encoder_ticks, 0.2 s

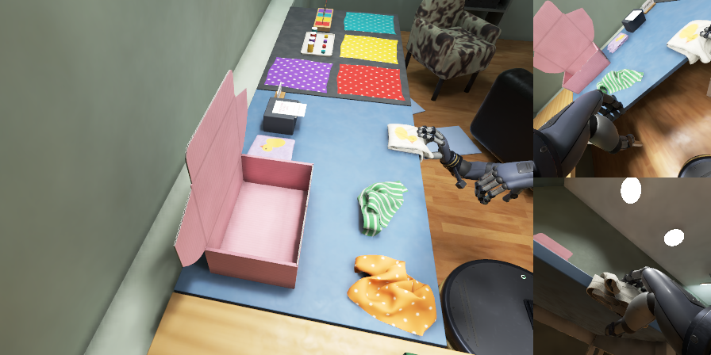R joints -5 -1 26 71 157 -66 -153, 504 -332 788, 100 2 0, 0 0 100, 86, tips 15 -4 124, 21 97 125, 4 97 126, -12 98 121, -27 95 107. L joints 86 21 -93 132 49 -99 103, 390 3 931, -1 0 -100, -99 11 1, 42, tips 15 -18 125, 21 -76 125, 4 -75 125, -13 -76 121, -28 -78 109. Torso joints 654. Base. Camera 852 650 1588, 14 -66 -73, -98 -20 -1
1997,2037,2342,2857,3838,1298,312,86,15,-4,124,21,97,125,4,97,126,-12,98,121,-27,95,107,3022,2287,995,3555,2601,924,3217,42,15,-18,125,21,-76,125,4,-75,125,-13,-76,121,-28,-78,109,654,0,0,2048

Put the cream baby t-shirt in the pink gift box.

1997,2036,2342,2866,3836,1307,316,74,15,5,124,21,88,125,4,88,126,-12,88,121,-27,85,109,3022,2288,995,3555,2601,924,3217,42,15,-18,125,21,-75,125,4,-75,125,-13,-76,121,-28,-78,109,655,0,0,2048
